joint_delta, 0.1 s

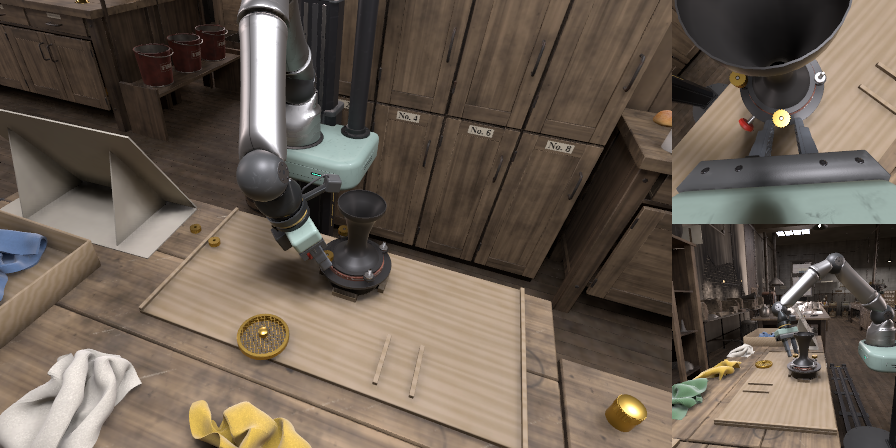R joints -14 40 9 93 22 61 54, 496 269 92, -32 32 -89, 71 71 0, 29. Torso joints 539. Camera 1011 462 610, -74 -24 -62, -36 93 6

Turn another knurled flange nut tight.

R478488507523508478518499
